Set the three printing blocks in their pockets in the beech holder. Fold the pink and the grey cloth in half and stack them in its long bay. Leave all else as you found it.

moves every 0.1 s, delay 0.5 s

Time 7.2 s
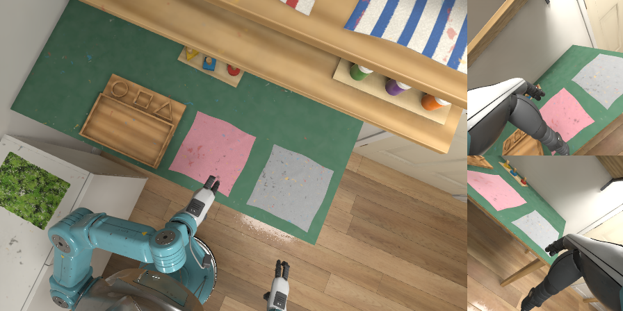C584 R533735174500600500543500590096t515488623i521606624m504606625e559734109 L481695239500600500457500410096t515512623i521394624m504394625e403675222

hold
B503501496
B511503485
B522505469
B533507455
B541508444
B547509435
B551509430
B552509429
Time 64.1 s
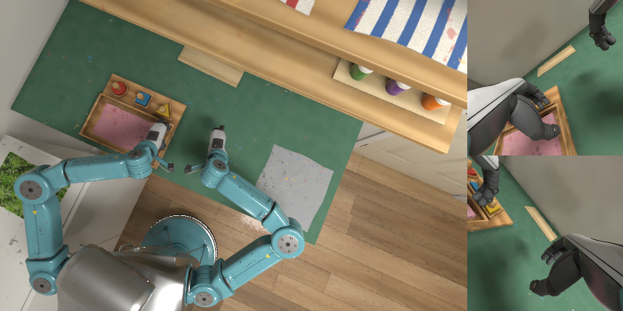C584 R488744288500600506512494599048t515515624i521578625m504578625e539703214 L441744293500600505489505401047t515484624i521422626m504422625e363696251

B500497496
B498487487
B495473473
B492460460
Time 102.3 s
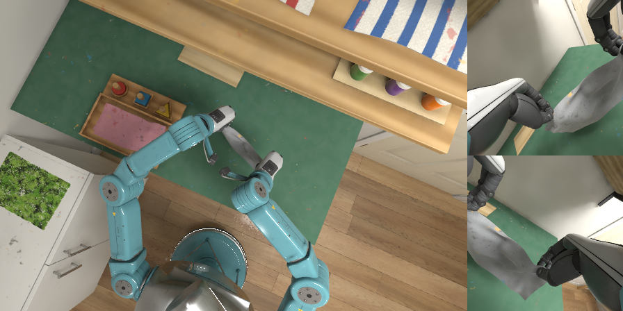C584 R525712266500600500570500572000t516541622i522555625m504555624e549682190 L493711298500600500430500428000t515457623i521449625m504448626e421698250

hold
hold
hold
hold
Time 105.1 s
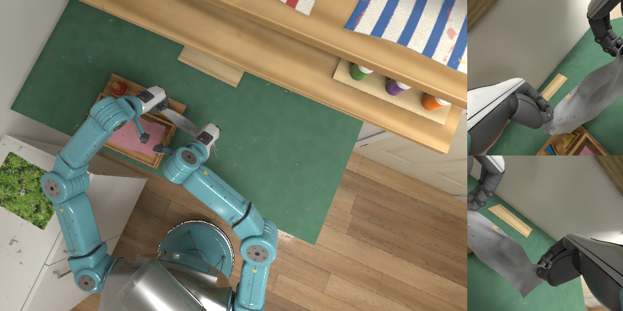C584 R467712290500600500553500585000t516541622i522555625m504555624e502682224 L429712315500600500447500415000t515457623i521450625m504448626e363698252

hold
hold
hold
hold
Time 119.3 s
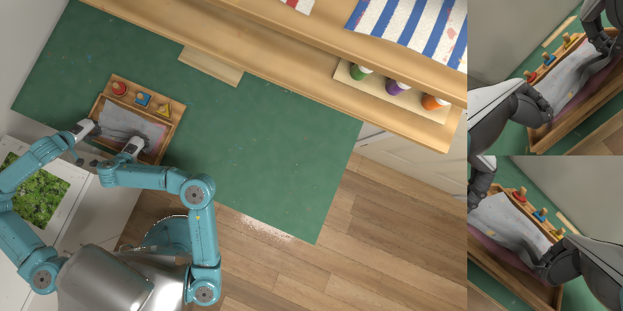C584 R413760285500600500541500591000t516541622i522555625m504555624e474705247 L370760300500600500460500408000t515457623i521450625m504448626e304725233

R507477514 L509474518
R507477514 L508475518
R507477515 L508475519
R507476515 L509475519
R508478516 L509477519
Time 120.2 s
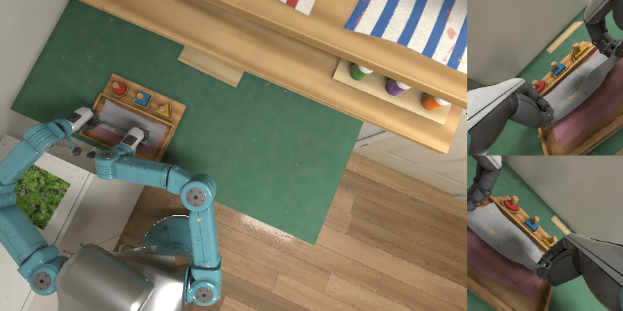C584 R416748292500600499541501591000t516541622i522555625m504555624e475700245 L374746310500600499460499408000t515457623i521450625m504448626e314718241

R506500515501500500500 L508501516
R504506510 L505507511
R502509506 L502509507
R500510499 L499510500501500500500
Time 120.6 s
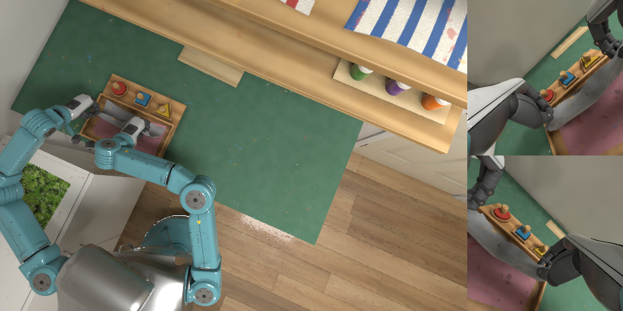C584 R419741300500600499541501591000t516541622i522555625m504555624e475698245 L378739318500600499460499408000t515457623i521450625m504448626e323714247

R497511493 L497512493
R495512488 L494513488
R493513485 L493513484
R493513483 L493514483
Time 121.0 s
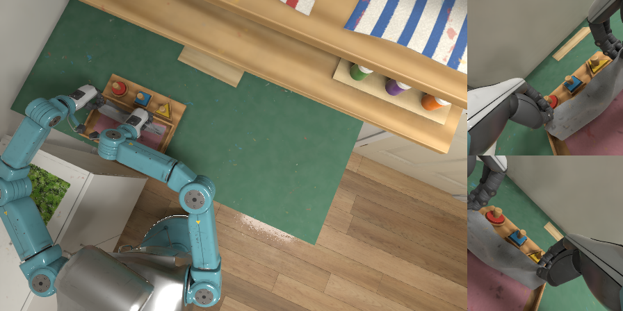C584 R422742306500600500541500591000t516541622i522555625m504555624e475700245 L381740324500600499460499408000t515457623i521450625m504448626e328714249

R493514484 L493515484
R493515485 L493515485
R493515485e498502501 L493516486
R493515486 L494516488e487505492
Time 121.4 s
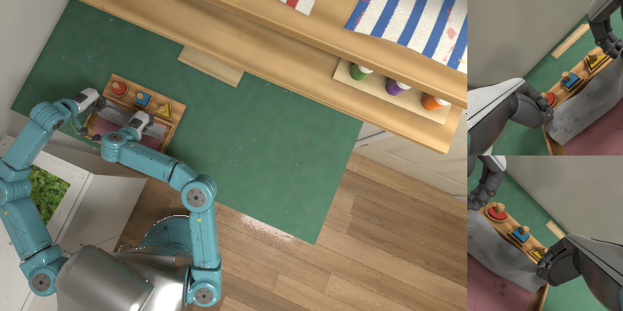C584 R420747302500600500541500591000t516541622i522555625m504555624e476702246 L379745321500600500460500408000t515457623i521450625m504448626e322718246

R495514489 L495516489
R496514490 L496514490
R496513491 L496514491
R497509494 L498509495
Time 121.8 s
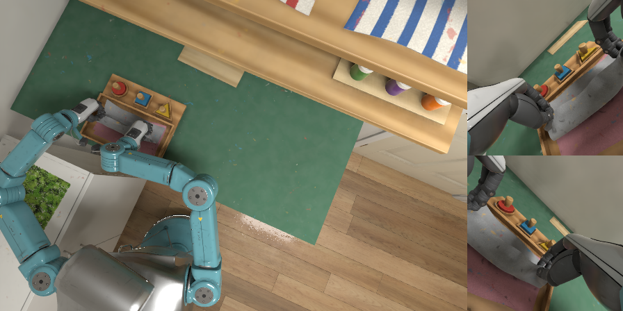C584 R417753295500600500541500591000t516541622i522555625m504555624e476703246 L376752314500600501460500408000t515457623i521450625m504448626e315721242

hold
L500501500
hold
hold
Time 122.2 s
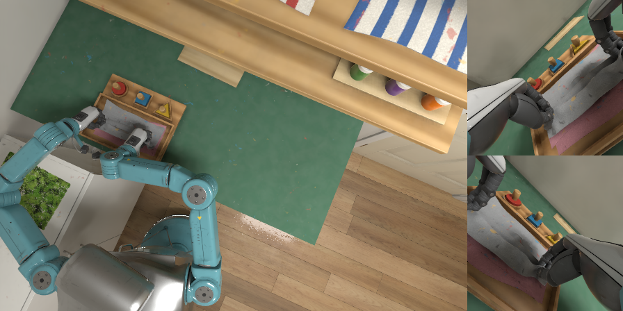C584 R416758291500600500541500591000t516541622i522555625m504555624e476705247 L375758310500600500460500408000t515457623i521450625m504448626e311723240

hold
hold
hold
hold
hold
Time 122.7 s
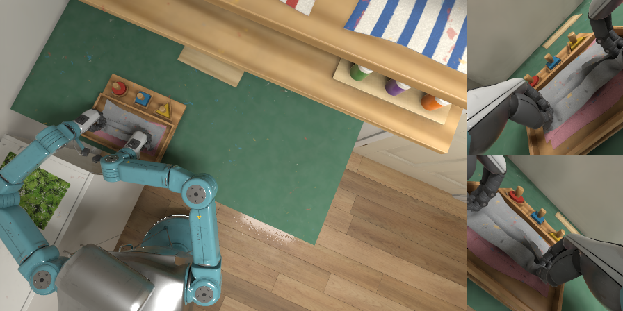C584 R415760290500600500541500591000t516541622i522555625m504555624e475706247 L374760309500600500460500408000t515457623i521449625m504449625e310724239

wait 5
Lm500506497
hold
Li499511496
hold
Lt503487495
Li500512495
Lt503486495
hold
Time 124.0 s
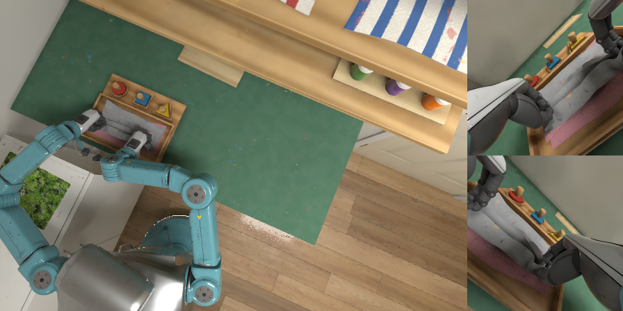C584 R415760290500600500541500591000t516541622i522555625m504555624e475706247 L374760309500600500460500408000t514456623i520449625m504452624e310724239

Lm501504498
Li498512495
hold
hold
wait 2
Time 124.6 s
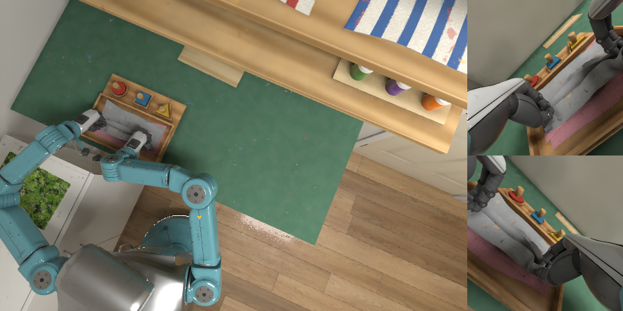C584 R415760290500600500541500591000t516541622i522555625m504555624e475706247 L374760309500600500460500408000t514456623i522450625m504452624e310724239

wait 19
R502488506 L503486505
R505477513 L505471511
R508471515 L507464513
R508472515 L506466513
R507475516 L507469515
R507478517e498488496 L507471517
R507480517e497489496 L508474518
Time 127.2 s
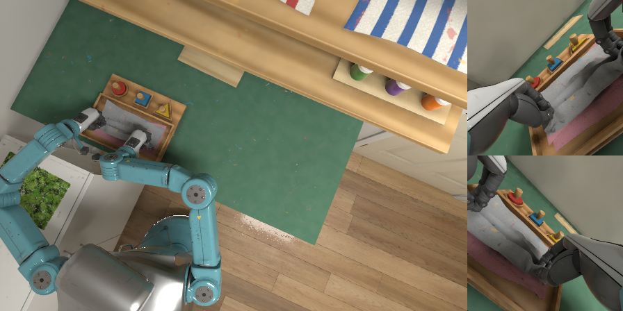C584 R416756292500600500541500591000t516541622i522555625m504555624e476704247 L375754311500600500460500408000t515456623i522450625m504452624e313722241

R508481517 L508476518
R507486516 L508483517t502493497i498508497m500501499
R507491515 L507490516t501501500i499502499m500499501
R506497514 L506496514t500501500i500502499
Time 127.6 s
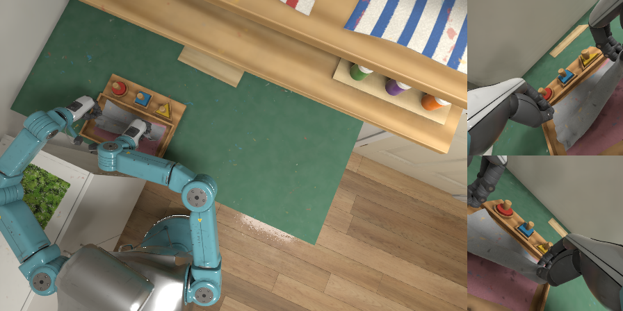C584 R419745299500600500541500591000t516541622i522555625m504555624e476700245 L378741317500600500460500408000t515456623i522450625m504452624e320716245

R505501511 L505501511
R503507506 L503507507
R501511502 L501511502
R499512497 L499512497
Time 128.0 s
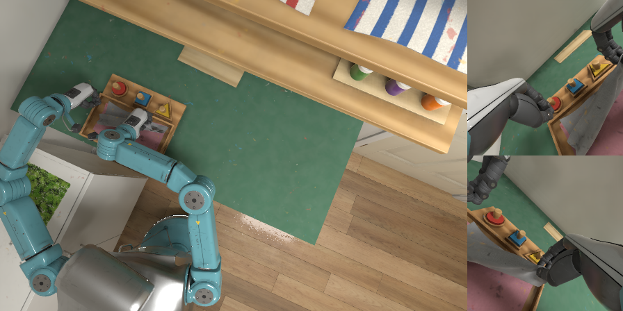C584 R422739306500600500541500591000t516541622i522555625m504555624e474698245 L381733325500600500460500408000t515457623i521449626m504451624e330711249

R497511493 L496512493e487504496
R495510489 L494513487
R493510486 L492512483
R493510484 L491512481
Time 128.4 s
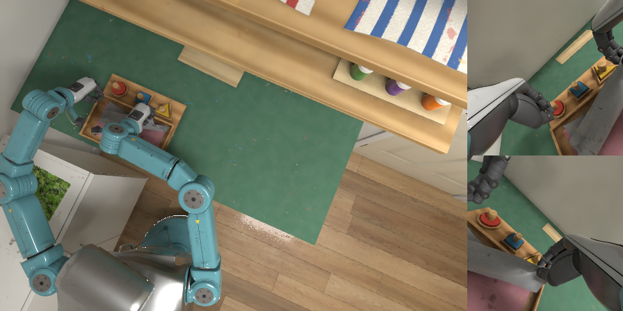C584 R423741309500600500540500591000t516541622i522555625m504555624e474700245 L383735328500600500460500408000t515458623i522449625m504451625e333712251

R493510484 L491512481
R493510484 L492513481
R492511484 L492514481
R492512485e499501500 L492515481
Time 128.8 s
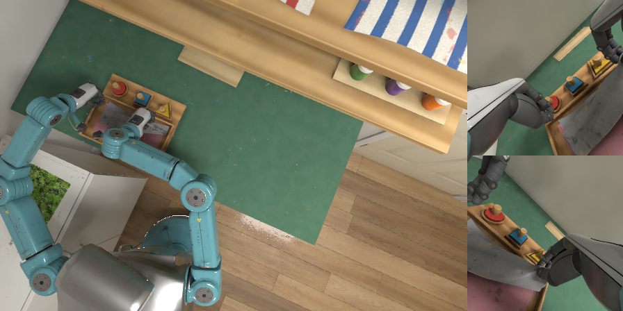C584 R421745305500600500541500591000t516541622i522555625m504555624e476701246 L380741323500600500460500408000t515458623i522449625m504451625e325714248

R493513485e500501500 L492517482
R494513486e499503501 L492518483
R494513487e498504501 L493518484
R494512488 L493515486
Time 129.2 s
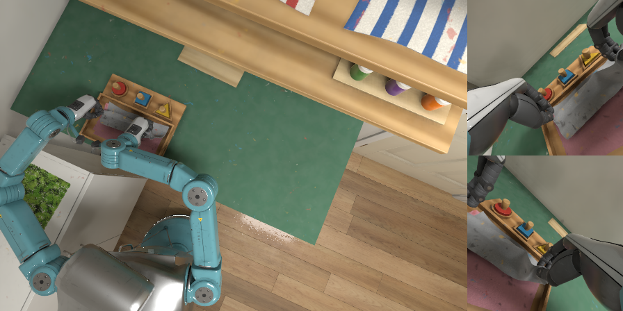C584 R419749299500600500541500591000t516541622i522555625m504555624e476702246 L377745316500600501460501408000t515458623i522449625m504451625e319717245

R495510489 L494514487
R496510490 L495514488
R496509491 L495513490
R497506494 L497508493
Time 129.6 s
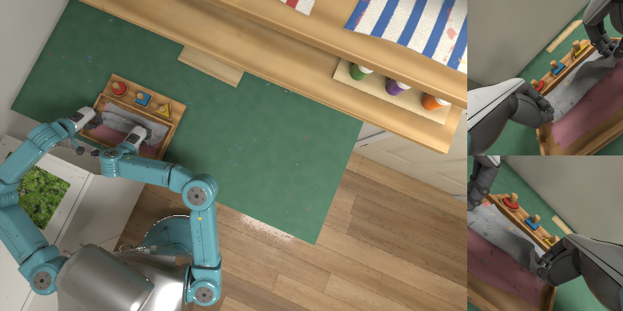C584 R416755292500600500541500591000t516541622i522555625m504555624e476704247 L373754307500600500460500408000t515458623i522449625m504451625e310722238

hold
hold
hold
hold
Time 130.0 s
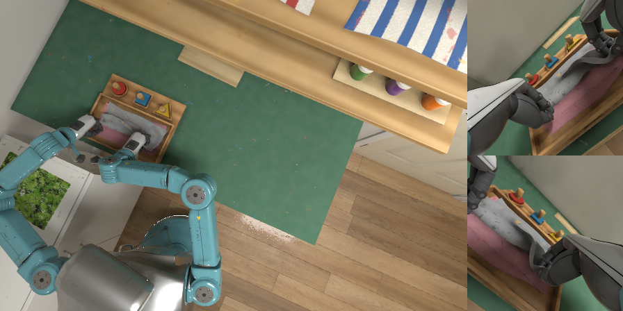C584 R414759288500600500541500591000t516541622i522555625m504555624e475705247 L371759303500600500460500408000t515458623i522449625m504451625e306724235

hold
L500491500t500500499
L500483501t500504500i500497500m500495500
L502482503t500511501i501490501m500488501e503489503
L505486505501500500500t500515501i501484501m500484501
L508491510502500499500i500486500m500488500
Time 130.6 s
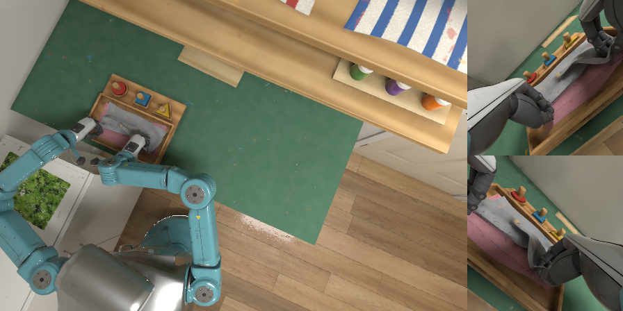C584 R413760287500600500541500591000t516541622i522555625m504555624e475706247 L371760301500600500460500408000t515458623i522449625m504451625e305725234

L511495513503500499500m500493499
L513499515503500499500i499497500m500497500
L514500516503500499500
L514500516503500498500t501500500m500499500
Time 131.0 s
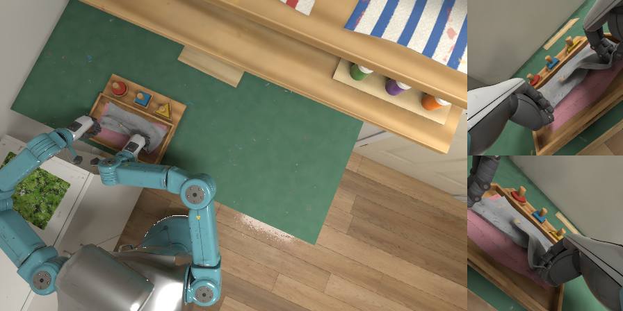C584 R413760287500600500541500591000t516541622i522555625m504555624e475706247 L371754302500600500460500408007t515465624i522443626m504443626e306721235

L513499514503500498500
L508499508i499501499
L502500503501500500500
hold
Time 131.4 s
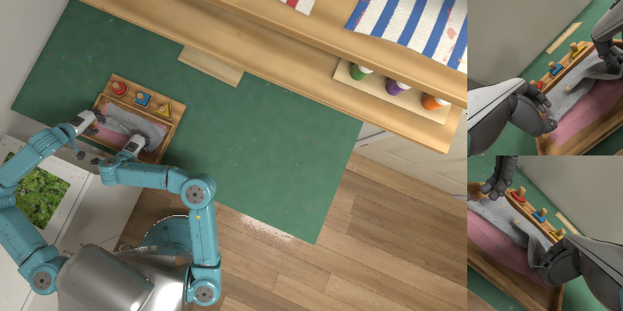C584 R413760287500600500541500591000t516541622i522555625m504555624e475706247 L376752307501600503460504409026t515474624i522432626m504434625e310721238

hold
L500508500
L499514500
L499516499
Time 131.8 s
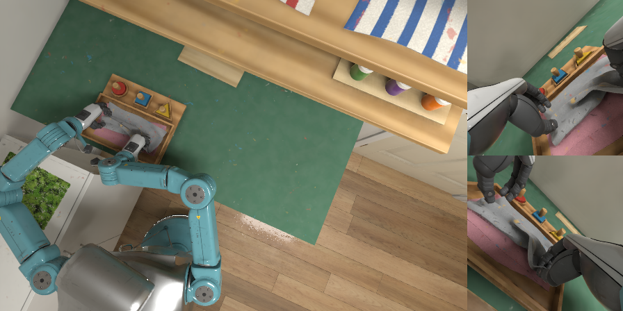C584 R414760287500600500541500591000t516541622i522555625m504555624e475706247 L381752313503600507460508409026t515474624i521433625m504433625e314722242

L499513499
L500510500
L500507500
L500504500
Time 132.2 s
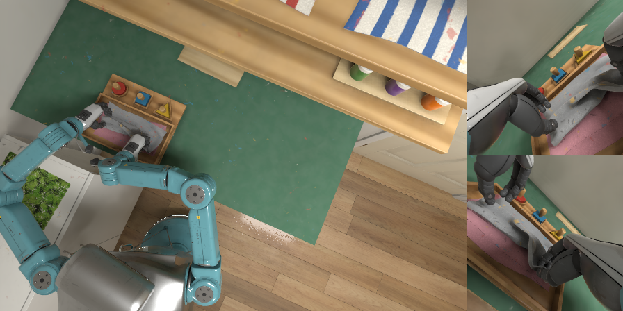C584 R413760287500600500541500591000t516541622i522555625m504555624e475706247 L380755313503600507460508409026t515474624i521433625m504433625e314723242

hold
hold
hold
Lt500496500i500504500m500505500
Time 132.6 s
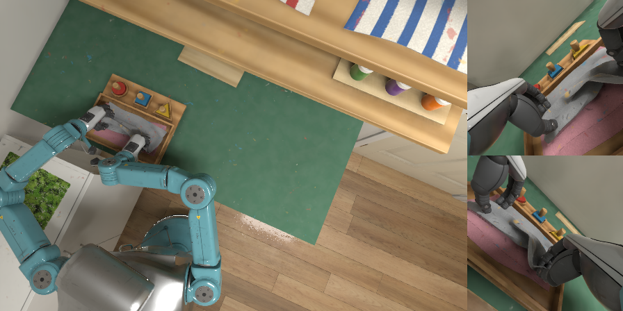C584 R413760287500600500541500591000t516541622i522555625m504555624e475706247 L380759313503600507460508409026t515474624i521433625m504433625e313725241

hold
Lt500496500i500504500m500505500
Lt500497500i500504500m500505500
Lt500497500i500504500m500505500
Lt500497500i500504500m500505500
Lt499497500i500504500m500505500
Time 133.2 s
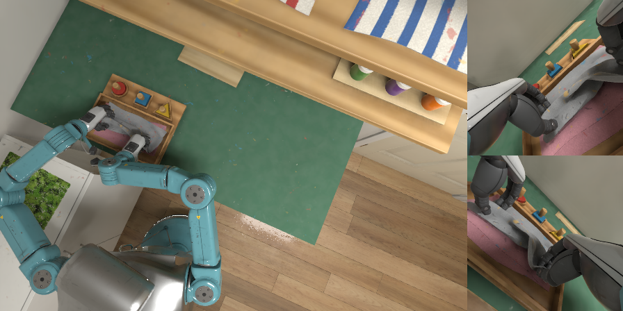C584 R413760287500600500541500591000t516541622i522555625m504555624e475706247 L380760313503600507460508409022t515472624i521435625m504435625e313725241

Lt499496500i500504500m500505500
Li500504500m500505500
Lt500496500i500505500m500505500
Lt500496500i500505500m500505500
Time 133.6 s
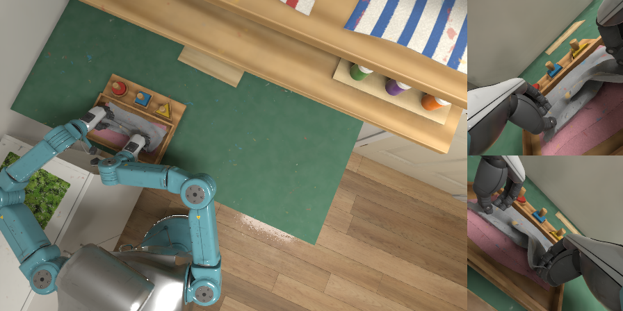C584 R413760287500600500541500591000t516541622i522555625m504555624e475706247 L380760313503600507460508409013t516468624i521440625m504441625e313725241

Lt500496500i500505500m500505500
Lt500495500i500506499
Lt500494499i500506498
Lm500503498
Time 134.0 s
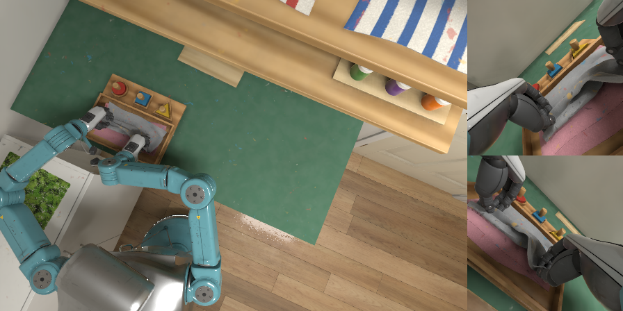C584 R413760287500600500541500591000t516541622i522555625m504555624e475706247 L380760313503600507460508409003t515464624i521445625m504448625e313725241

Lt501486496i499509497m500506497
Lt502480493i498514495m501508496
Lt503478492i498515494m501509496
L500499500
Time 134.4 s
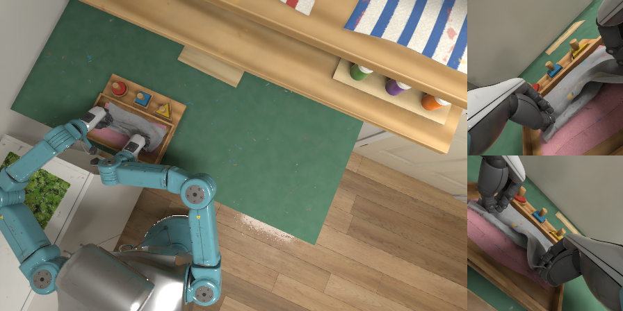C584 R413760287500600500541500591000t516541622i522555625m504555624e475706247 L380760313503600507460508409000t515464625i521448626m504451627e313725241

L500496500t504477491
L500492500i503514494
L499490499
L499489497
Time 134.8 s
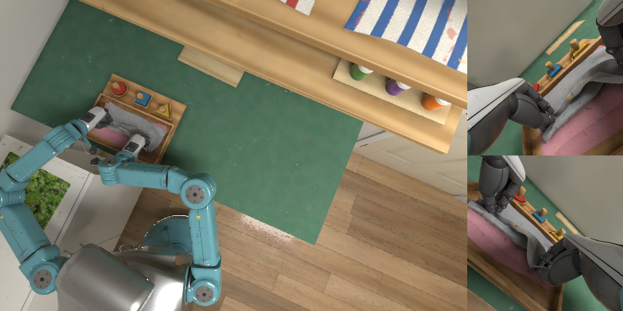C584 R413760287500600500541500591000t516541622i522555625m504555624e475706247 L380760313503600507460508409000t514464625i519450625m504452626e313725241

L498488496
L499490497i496508496
hold
hold
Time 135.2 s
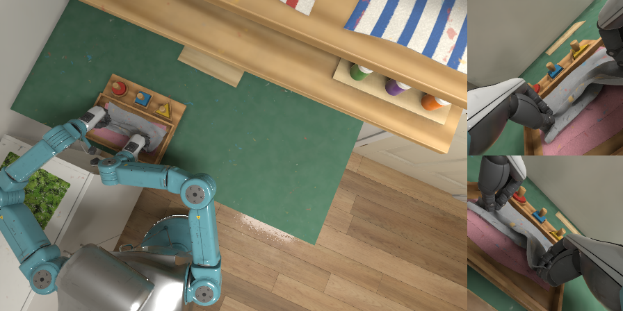C584 R413760287500600500541500591000t516541622i522555625m504555624e475706247 L380758313503600507460508409000t514464625i522451625m504452626e313724241

Li498509496
Li498510496
R503494505 L500494503499500500500m501508495
R508482513 L501483509498500501500i497508496e510487506
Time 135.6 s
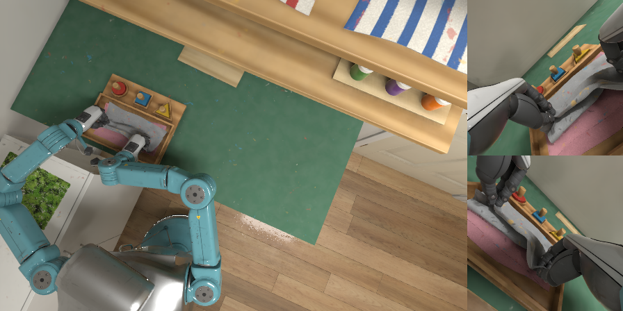C584 R413760287500600500541500591000t516541622i522555625m504555624e475706247 L380753311503600507460508409000t514462625i522455624m504452626e313723241

R512473519 L502475513497500502500
R513470520 L503473514496500502500
R513472520 L502474515496500502500
R511473520 L502475515
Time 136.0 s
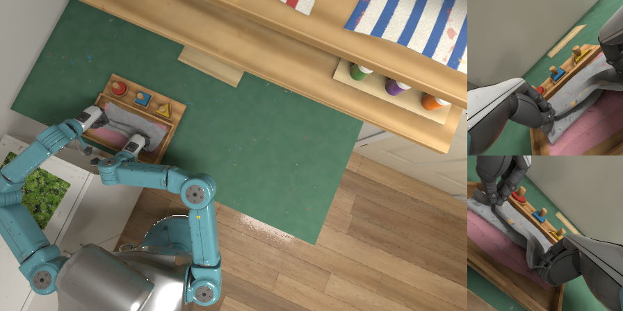C584 R414760287500600500541500591000t516541622i522555625m504555624e475706247 L380753311503600507460508409000t514457623i523456623m504452627e313723241

R510475519 L504476514499500501500
R508478518 L505478514
R507484518 L506483515
R506490516 L506489515
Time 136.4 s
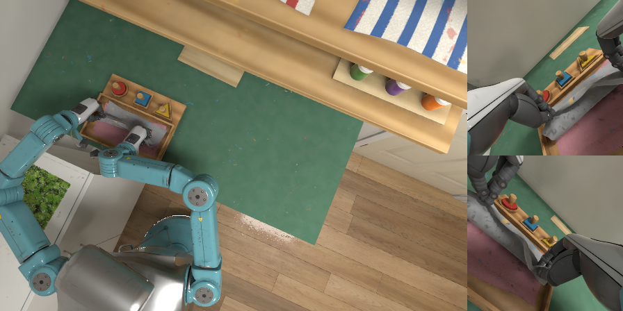C584 R418749295500600500541500591000t516541622i522555625m504555624e477701246 L380743317501600502460502409000t514457623i523456623m504452626e321715246

R505496514 L506496514
R505500512e498500500 L505501513
R504505508 L504505509
R501509503 L502509504
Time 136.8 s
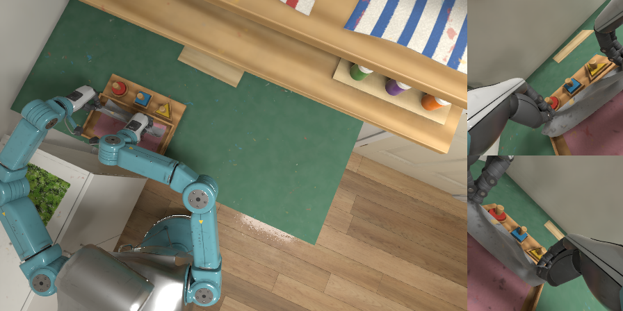C584 R422739303500600500541500591000t516541622i522555625m504555624e476698245 L382733323500600500460500409000t514457623i523456623m504452626e330710249

R499512498 L499512499
R498513495 L496513494
R496512491 L495512489
R494510488 L493511485
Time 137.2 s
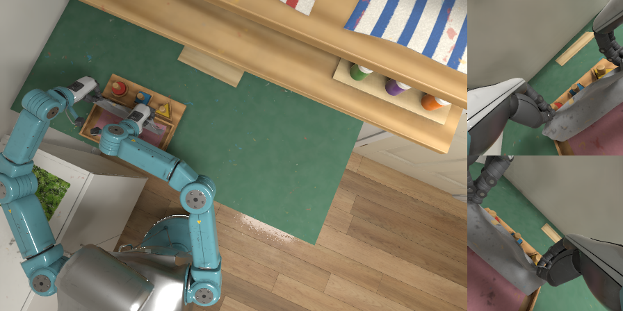C584 R425738308500600500541500591000t516541622i522555625m504555624e475699245 L384732329500600500460500409000t514457623i523456623m504452626e336710251

R493509486 L492512483e478505492
R494509485e502499499 L492512482e477504490
R494510485 L492513482
R494510485 L492513481
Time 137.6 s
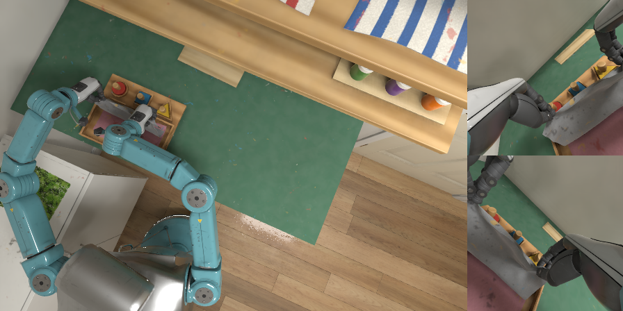C584 R424743307500600500541500591000t516541622i522555625m504555624e477701246 L384737327500600500460500409000t514457623i523456623m504452626e331713250

R493512486 L491515481
R494512487 L492516483
R494512487 L492516484
R494513487 L493517484
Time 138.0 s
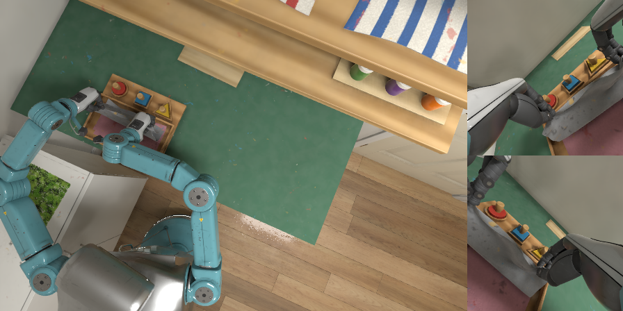C584 R422747302500600500541500591000t516541622i522555625m504555624e478701246 L380742320500600501460500408000t514457623i523456623m504452626e322715246

R494513488 L493516485
R496511490 L494515488
R497510491 L495514489
R497510492 L496514490
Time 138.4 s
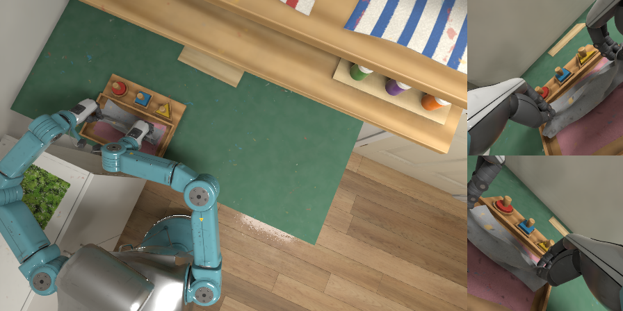C584 R419752295500600500541500591000t516541622i522555625m504555624e478703246 L377748312500600501460500408000t514457623i523456623m504452626e314719242

R497508494 L497511492
R498504497 L498505496
hold
L500500500
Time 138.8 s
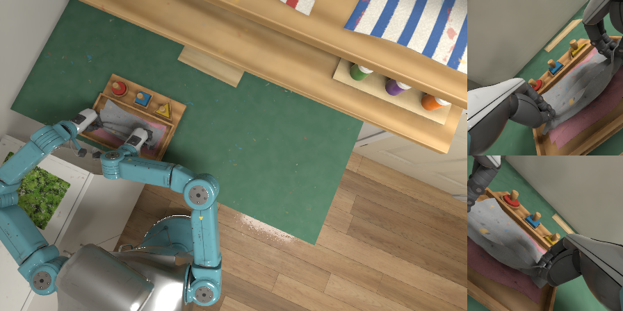C584 R417757291500600500541500591000t516541622i522555625m504555624e477705247 L374755307500600501460500408000t514457623i523456623m504452626e309722238

hold
hold
R503489507 L504489509
R506479514e502489497 L508477517
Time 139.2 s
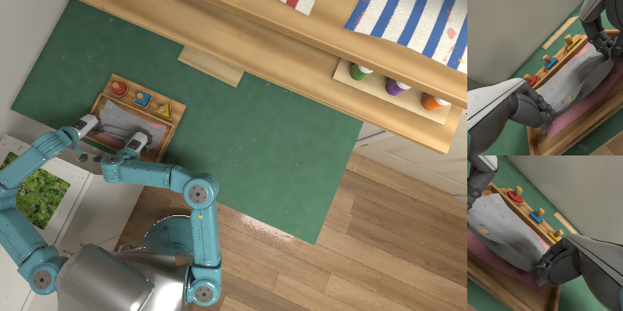C584 R416759289500600500541500591000t516541622i522555625m504555624e477706247 L373759304500600500460500408000t514457623i523456623m504452626e307724236

R509474518e502486496 L510471521
R509475517 L509471521
R507478516 L509473520
R506480515 L509475519
R506482514 L509476519e522483511
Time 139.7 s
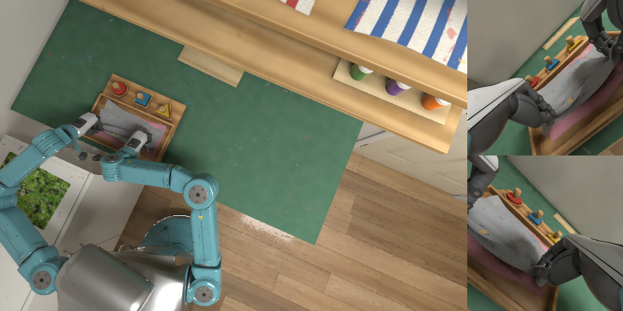C584 R417755291500600500541500591000t516541622i522555625m504555624e477704247 L375754307500600500460500409000t514457623i523457623m504452626e311722239

R506483513 L508477519
R506486512 L508482518
R505490512 L508488516
R505495512 L507493516
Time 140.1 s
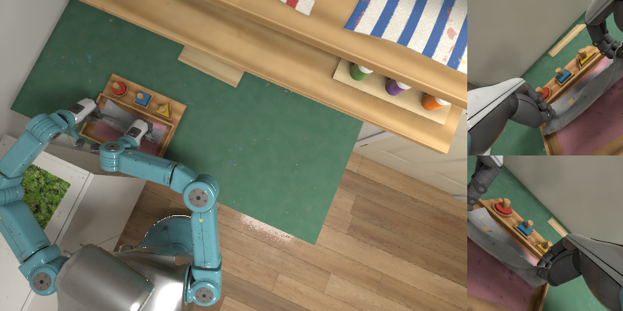C584 R420745298500600500541500591000t516541622i522555625m504555624e477700245 L379743316500600500459500409000t514457623i523457623m504452626e320716245

R505497511 L506497515
R504500509 L506500513
R503503508 L505503511
R502506504 L503508507
